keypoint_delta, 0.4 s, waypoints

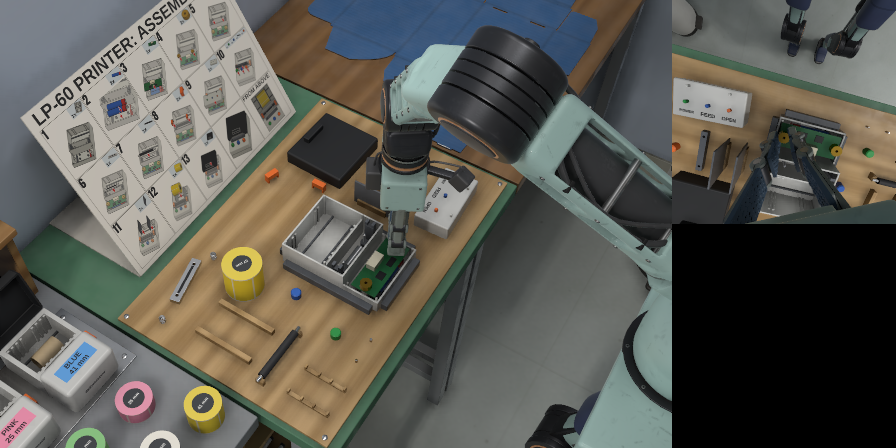R 92 1043 776, 0 100 0, -4 0 -100, 17. Base. Camera 1093, 0 79 61, 100 0 0

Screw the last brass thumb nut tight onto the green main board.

R500500500501501515500501485 B500500500
